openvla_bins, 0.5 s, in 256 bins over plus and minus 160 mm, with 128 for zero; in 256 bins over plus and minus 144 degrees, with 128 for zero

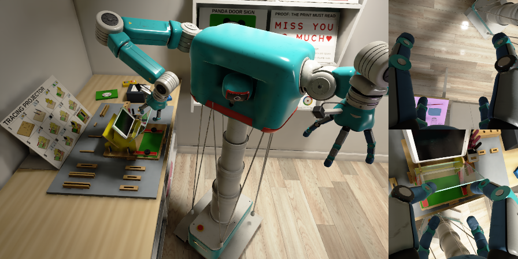R -186 -83 1040, -41 38 83, 83 -23 51, 66, tips 0 -40 123, 40 0 123, 0 40 123, -39 0 123. L 352 40 593, -2 77 63, -78 -41 47, 126, tips 0 73 123, 73 0 123, 0 -73 123, -73 0 123. Base. Camera 862, 2 -77 -63

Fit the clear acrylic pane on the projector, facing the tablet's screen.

done
